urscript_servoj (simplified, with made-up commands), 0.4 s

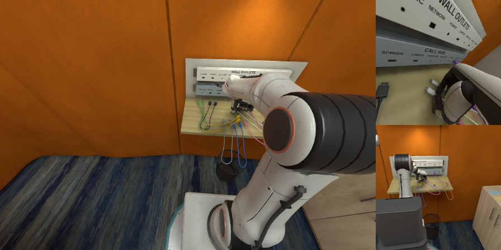R joints 1 6 112 -62 49 72, 636 -111 884, 9 -5 -99, 60 -79 9, 0, tips 24 55 154, 27 74 157, 9 62 98, -14 58 88, -30 57 79. Torso joints 353. Base. Camera 20 161 1418, 67 4 -74, 7 -100 0
servoj([0.0139, 0.1040, 1.9610, -1.0806, 0.8616, 1.2514])
rq_move(255)
set_thumb([0.024, 0.055, 0.154])
set_index([0.027, 0.074, 0.157])
set_middle([0.009, 0.062, 0.098])
set_ring([-0.014, 0.058, 0.088])
set_little([-0.030, 0.057, 0.079])
set_torso([0.353])
set_base([0.000, 0.000, 0.0000])

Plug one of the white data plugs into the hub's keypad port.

servoj([-0.0072, 0.1040, 1.8964, -1.1355, 1.0614, 1.3722])
set_thumb([0.025, 0.061, 0.152])
set_index([0.028, 0.070, 0.155])
set_middle([0.009, 0.063, 0.094])
set_ring([-0.014, 0.059, 0.083])
set_little([-0.030, 0.058, 0.076])
set_base([0.000, 0.000, 0.0001])
